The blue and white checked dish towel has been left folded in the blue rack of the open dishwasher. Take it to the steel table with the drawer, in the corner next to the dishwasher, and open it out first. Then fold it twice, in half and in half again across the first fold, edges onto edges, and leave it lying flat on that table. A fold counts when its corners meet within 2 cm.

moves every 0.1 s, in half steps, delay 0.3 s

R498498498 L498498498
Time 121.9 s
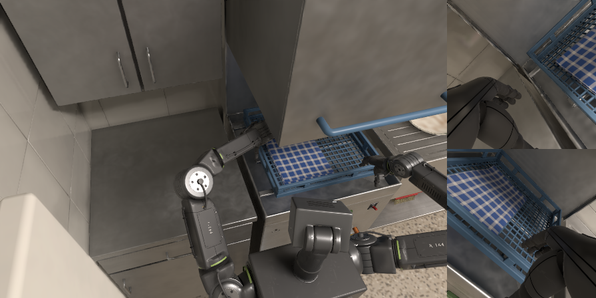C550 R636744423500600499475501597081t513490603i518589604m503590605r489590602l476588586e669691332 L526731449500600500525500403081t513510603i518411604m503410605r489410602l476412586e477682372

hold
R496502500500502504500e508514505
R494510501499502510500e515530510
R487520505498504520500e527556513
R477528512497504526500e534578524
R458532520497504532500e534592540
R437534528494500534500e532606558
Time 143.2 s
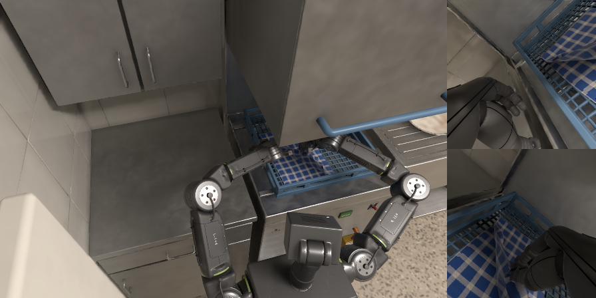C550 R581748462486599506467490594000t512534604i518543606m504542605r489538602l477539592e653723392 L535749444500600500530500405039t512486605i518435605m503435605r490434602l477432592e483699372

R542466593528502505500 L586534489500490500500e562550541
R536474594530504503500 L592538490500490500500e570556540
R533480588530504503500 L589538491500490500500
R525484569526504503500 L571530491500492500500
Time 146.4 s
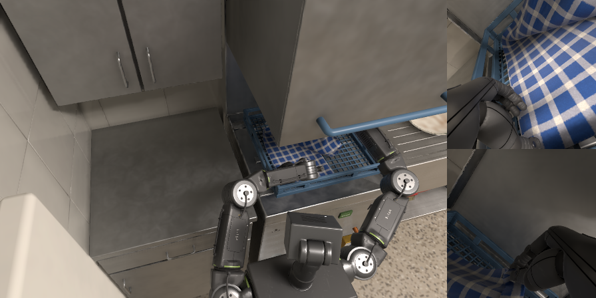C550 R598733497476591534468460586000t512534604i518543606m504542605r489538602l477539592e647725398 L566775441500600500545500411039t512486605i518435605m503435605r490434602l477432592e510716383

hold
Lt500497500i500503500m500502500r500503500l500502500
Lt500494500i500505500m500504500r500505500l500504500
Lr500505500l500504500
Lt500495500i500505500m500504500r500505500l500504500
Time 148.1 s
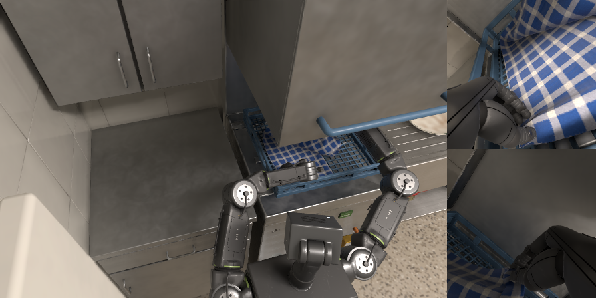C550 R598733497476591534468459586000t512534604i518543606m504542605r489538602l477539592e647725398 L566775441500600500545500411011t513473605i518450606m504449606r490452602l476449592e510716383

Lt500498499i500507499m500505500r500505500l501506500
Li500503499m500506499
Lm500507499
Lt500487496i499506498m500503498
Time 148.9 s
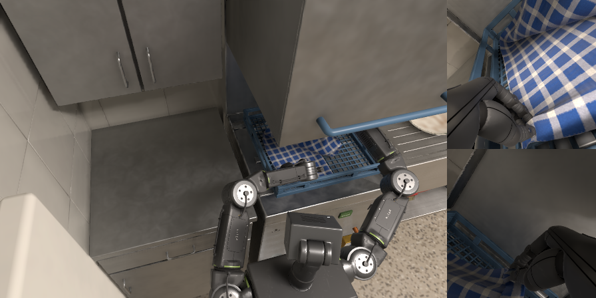C550 R598733497476591534468459586000t512534604i518543606m504542605r489538602l477539592e647725398 L566775441500600500545500411002t513471605i518456606m503458606r489462603l477460592e510716383

L498484500502502500500
L498466502502504500500
L496450502504506500500t506458472
L492436503506510503500m500513493
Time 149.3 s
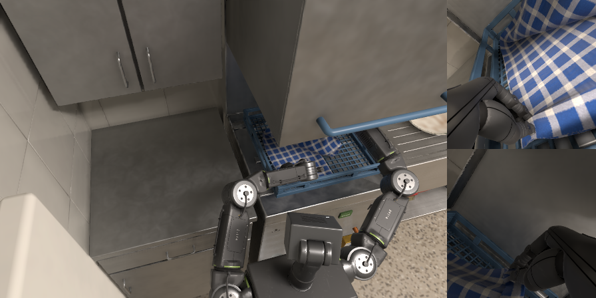C550 R598733497476591534468459586000t512534604i518543606m504542605r489538602l477539592e647725398 L566774441500600500545500411000t514469605i518455606m504457605r489462603l477461592e510716383

L486430503508514503500
L476424501508518501500e465460484
L464422500508524499500i497527486
L450418497510530499500
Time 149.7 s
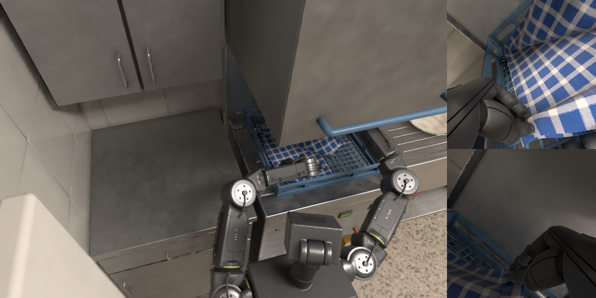C550 R598733497476591534468459586000t512534604i518543606m504542605r489538602l477539592e647725398 L565768442499600502542502409000t514468605i518455606m504457605r489462603l477461592e509713382

L440418494510534499500
L437422491510536499500t506458472i497527485e413456465
L441428492508534499500e422460462
L452444493506528499500e441472468
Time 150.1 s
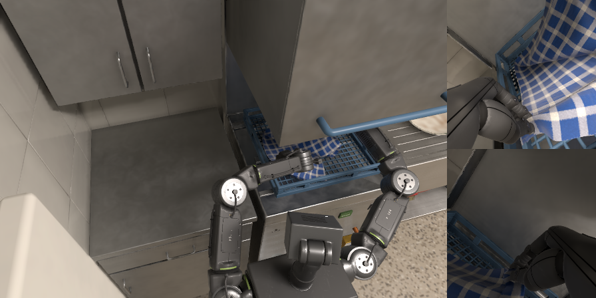C550 R598733497476591534468459586000t512534604i518543606m504542605r489538602l477539592e647725398 L559752443500600508526508404000t514468605i518455606m504457606r489462603l477461592e496704378

L468460495504518498500
L482478496502510498500i497528485
hold
L496496498
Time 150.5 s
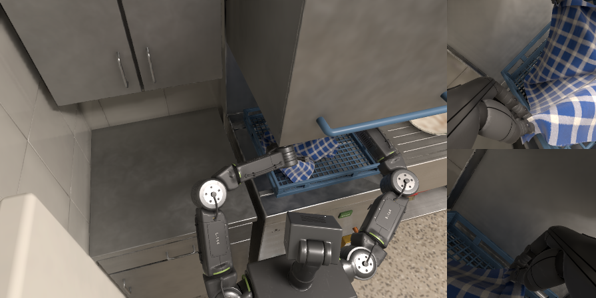C550 R598733497476591534468459585000t512534604i518543606m504542605r489538602l477539592e647725398 L550742442502599513509512401000t514468605i518454607m504457606r489462603l477461592e486699373

hold
hold
hold
hold
hold
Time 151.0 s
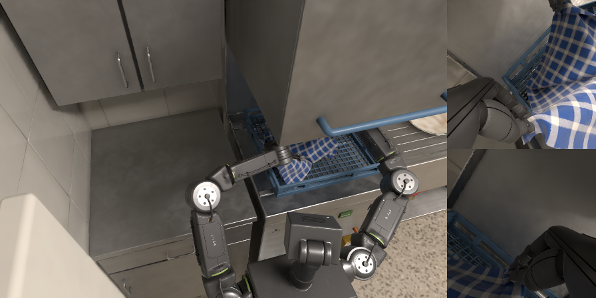C550 R598733497476591534468459586000t512534604i518543606m504542605r489538602l477539592e647725398 L548739442503599513505513401000t514467605i518454607m504457606r489462603l477461592e482698372

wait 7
R490494495504500500500 L486498495502502500500
R479490492508500501500 L471496489502506502500
R459482488512498501500 L442496482502512502500
R442474482518498502500e498488498 L416494475502516502500
R426470478522498502500 L396494471504520502500
R420468477524498503500 L389494468504522502500e391520450
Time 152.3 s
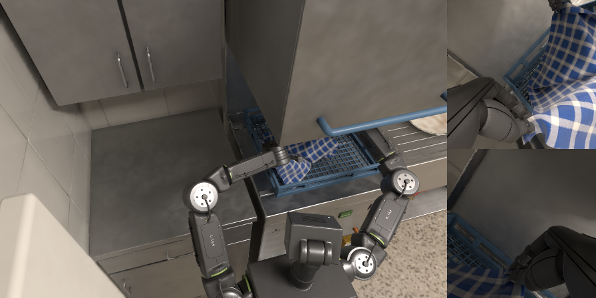C550 R595732497475590537468456584000t512534604i518543606m504542605r489538602l477539592e647725397 L544739441503599514502514401000t514467605i518454607m504457606r489462603l477461592e477699370

R420468477524498503500 L385496466504524502500e391526442
R420468477524496505500 L385498466502524504500
R416468477524496505500 L387504466502522504500
R412468477524494505500 L389512466500522504500
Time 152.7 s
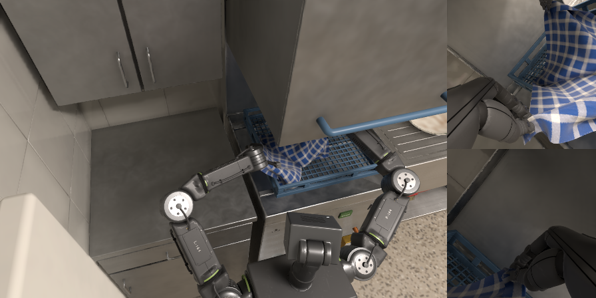C550 R582726494474583549468445577000t512534604i518543606m504542605r489538602l477539592e646722397 L525738436504599516489517402000t514467605i518454607m504457606r489462603l477461592e458702362

R406472476519494506500 L391526468498520504500
R402476478517492508500e461492522 L395538469496520504500e430554440
R400476477517490508500 L397548469494520503500e438556441
R398476475517488508500 L399552467492520503500e446556442
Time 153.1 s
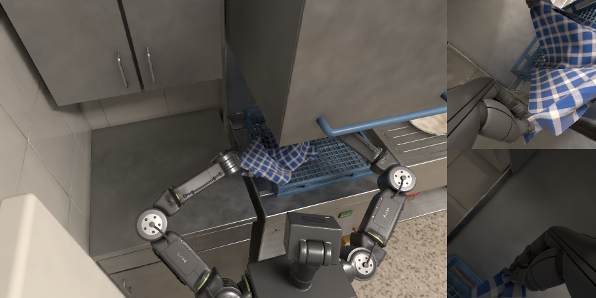C550 R567721491471576558467435568000t512534604i518543606m504542605r489538602l477539592e642721400 L506740431504599516475517405000t515467605i518454607m504457606r489462603l477461592e442710351

R398476475515488508500 L399554469492520503500e452558445
R398478477515490508500 L401554469492520503500e458556445
R400480477515490508500 L402554472494518503500e465552448
R402486478514488505500 L406552476494516503500e473546455
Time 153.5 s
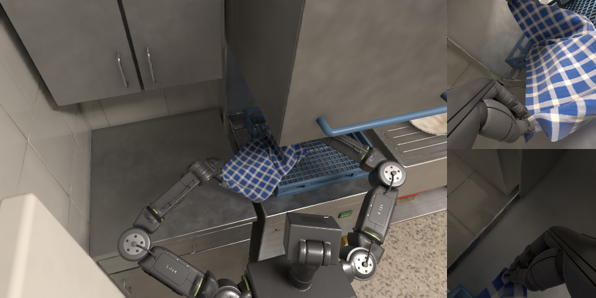C550 R549717487463568563466427559000t512534604i518543606m504542605r489538602l477539592e634720404 L488749425504599512463513408000t515467605i518454607m504457606r489462603l477461592e431720340

R404492478510488505500 L412550481494512503500e481538466
R406498480508488505500 L417548485491510505500
R407504482506488505500 L421548490491508505500
R407508482506488505500 L422546492491508505500
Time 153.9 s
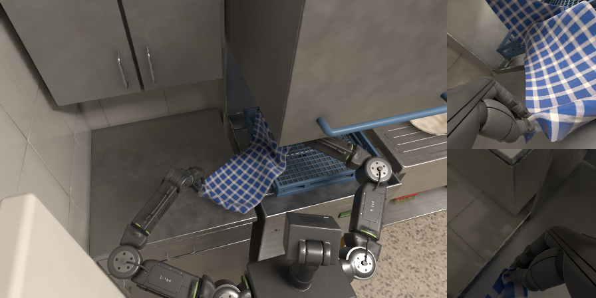C550 R531714484457562566465421551000t512534604i518543606m504542605r489538602l477539592e624721409 L471759421504600508454509412000t515467605i518454607m504457606r489462603l477461592e426728331

R411510483506488505500 L424544492491506505500
R414510481504488504500e434512513 L426540492493506505500
R421512482504490502500 L433532491496504504500
R430512481502492502500 L439526492
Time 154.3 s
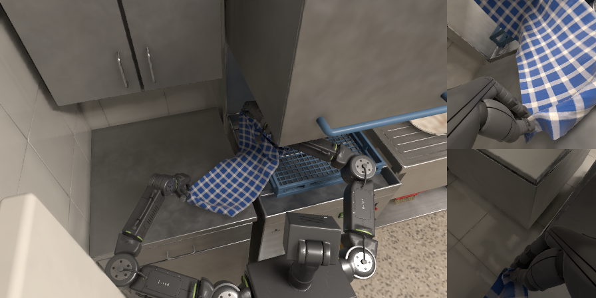C550 R515715481451559564464419547000t512534604i518543606m504542605r489538602l477539592e613723412 L457767420501600502450503414000t515467605i518454607m504457606r489462603l477461592e424733328

R438514481502492500500 L445518492
R442516482 L448516495500500502500
R445516484502494500500 L450512495
R449514485 L454512495
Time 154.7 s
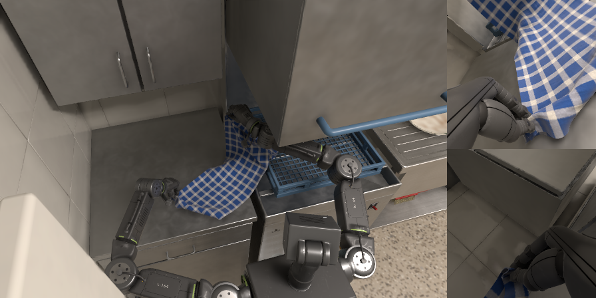C550 R501717478447558562462418544000t512534604i518543606m504542605r489538602l477539592e603725414 L445773418501600500448501414000t515467605i518454607m504457606r489462603l477461592e424736326

R461512488500496500500 L464508494e500498500
R475506491 L476506495
R489502493 L488500497
hold
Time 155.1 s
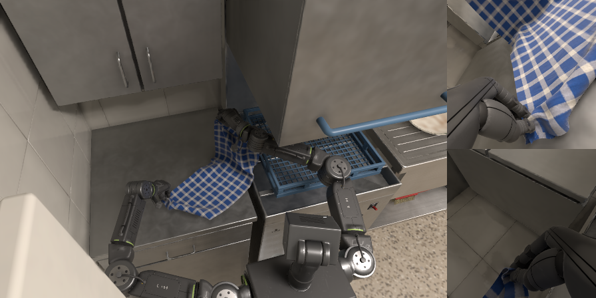C550 R492720476445558561461418542000t512534604i518543606m504542605r489538602l477539592e595727414 L437775418500600500448500414000t515467605i518454607m504457606r489462603l477461592e423737325

hold
hold
hold
hold
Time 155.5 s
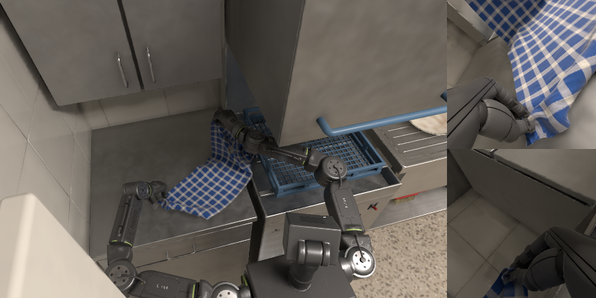C550 R490721475445558561461418542000t512534604i518543606m504542605r489538602l477539592e593728414 L435775417500600500448500414000t515467605i518453607m504457606r489462603l477461592e423737325

R504498498 L504500498
R506498499 L506500499
hold
hold
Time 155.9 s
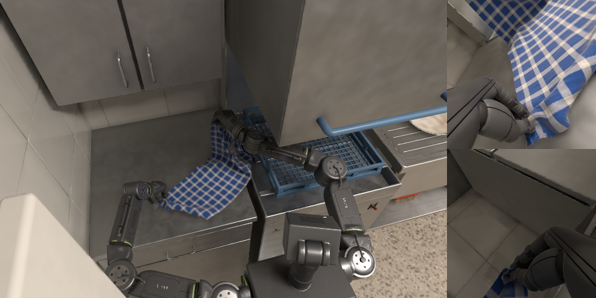C550 R490721475445558561461418542000t512534604i518543606m504542605r489538602l477539592e593728414 L435775418500600500448500414000t515467605i518453607m504457606r489462603l477461592e423737325

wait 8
Lt504460473
Lt502468481i498521490m500507495r499495500l499496500
Lt499493495i499502497m500492499r499484501l497486502
Lt497517500i500485499m500480500r499477501l498476501
Lt498522501i500481499r500481500l501477499
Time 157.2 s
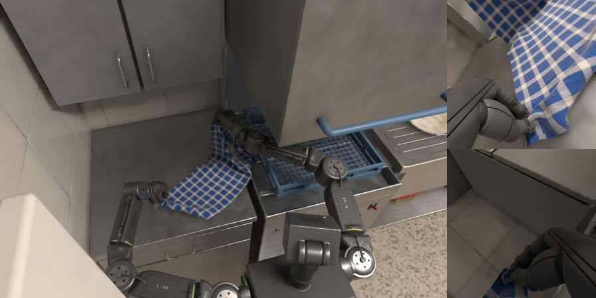C550 R490721475445558561461418542000t512534604i518543606m504542605r489538602l477539592e594728414 L435775418500600500448500414000t515467605i518453607m503457605r489461603l477460592e423737325

L504496500t498524501i500480499m501483500r501490499
Lt500511500i500491499m500492500r501493499
L502496498t500503500i500498500m500497500l501497499
L502498498t500499500
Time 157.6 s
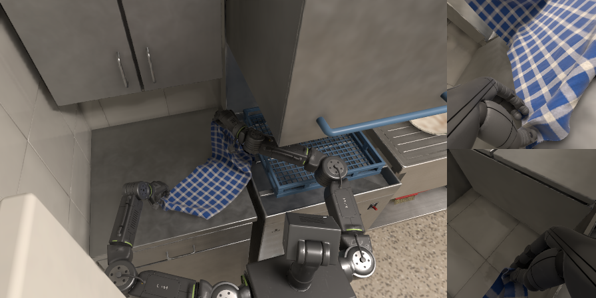C550 R490721475445558561461418542000t512534604i518543606m504542605r489538602l477539592e594728414 L435776418500600500448500414035t513485605i518436606m503438605r489439603l476435592e423737325

Ll500499500
Li500501500
L502496498
hold
L502494498
L502494498
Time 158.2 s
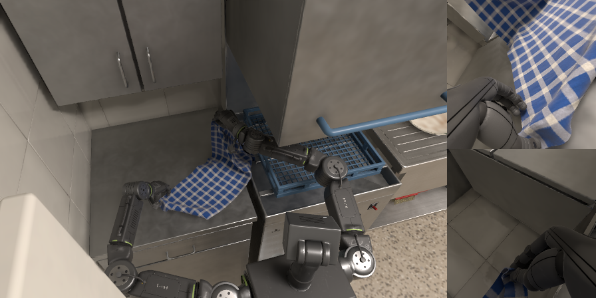C550 R490721475445558561461418542000t512534604i518543606m504542605r489538602l477539592e594728414 L435775418500600500448500414040t513487604i518434605m503434605r489434602l477432592e423737325

L502494498
L502494498
L502492498
L502492498
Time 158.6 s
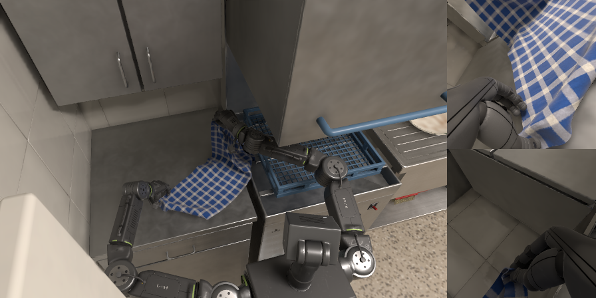C550 R490721475445558561461418542000t512534604i518543606m504542605r489538602l477539592e594728414 L435775418500600500448500414040t513487604i518434605m503434605r489434602l477432592e423737325

L502484498
L504474498
L504462498
L502454498
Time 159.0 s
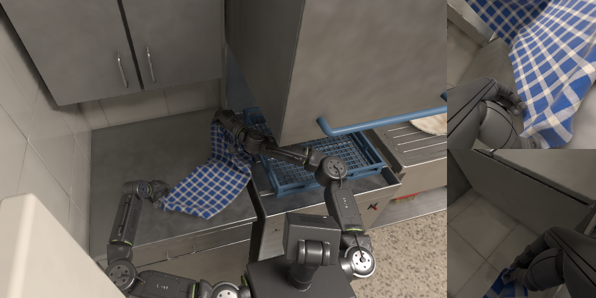C550 R490721475445558561461418542000t512534604i518543606m504542605r489538602l477539592e594728414 L435774418500600500448500414040t513487604i518434605m503434605r489434602l477432592e423736325

L502456498
L502464498
L502478498
hold
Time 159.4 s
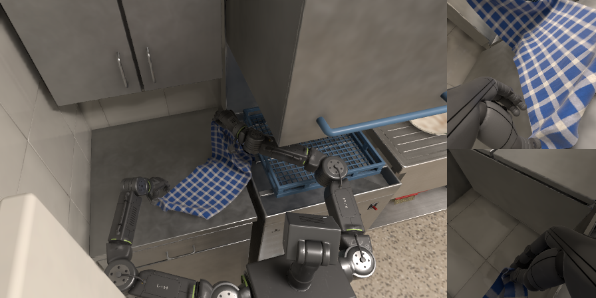C550 R490721475445558561461418542000t512534604i518543606m504542605r489538602l477539592e594728414 L435767418500600501448500414040t513487604i518434605m503434605r489434602l477432592e424735325

hold
hold
L512502503502508502500
L521506508504514504500
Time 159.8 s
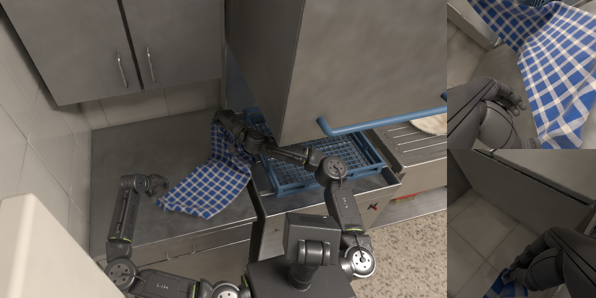C550 R490721475445558561461418542000t512534604i518543606m504542605r489538602l477539592e594728414 L435764418500600500448500414040t513487604i518434605m503434605r489434602l477432592e424734326

L534510518507526509500
L544514523509534511500
L547518527511538513500
L546524525511536511500
L536534518507528509500e506504523
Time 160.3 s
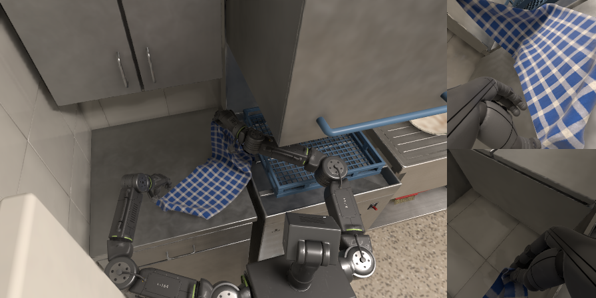C550 R490721475445558561461418542000t512534604i518543606m504542605r489538602l477539592e594728414 L439766420497600503440500420040t513487604i518434605m503434605r489434602l477432592e424734329

L525542511506518505500e504504521
L515538506502510502500
L508530501
L504522498500502500500
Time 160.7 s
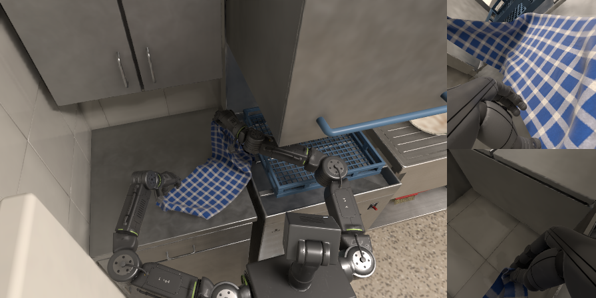C550 R490721475445558561461418542000t512534604i518543606m504542605r489538602l477539592e594728414 L445771424491599510425500434040t513487604i518434605m503434605r489434602l477432592e425735333

L502514498
hold
hold
hold
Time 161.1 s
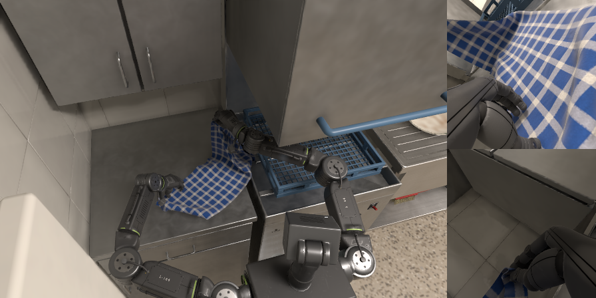C550 R490721475445558561461418542000t512534604i518543606m504542605r489538602l477539592e594728414 L447776425491599510423500436040t513487604i518434605m503434605r489434602l477432592e425736334

L502500498
hold
hold
hold
hold
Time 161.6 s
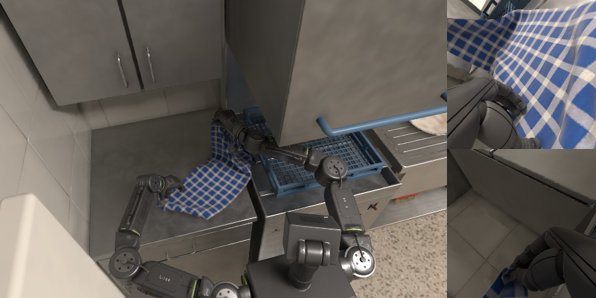C550 R490721475445558561461418542000t512534604i518543606m504542605r489538602l477539592e594728414 L446777425492599510423500436040t513487604i518434605m503434605r489434602l477432592e425736334

L502500498
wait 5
L502500498
hold
hold
hold
Lt500495500i500505500m500505500r500505500l500505500
hold
Lt500495500i500505500m500505500r500506500l500505500
Lt500496500i500505500m500505500r500506500l500505500
Lt500496500i500505500m500505500r500506500l500505500
Lt500496500i500506500m500505500r500506500l500505500
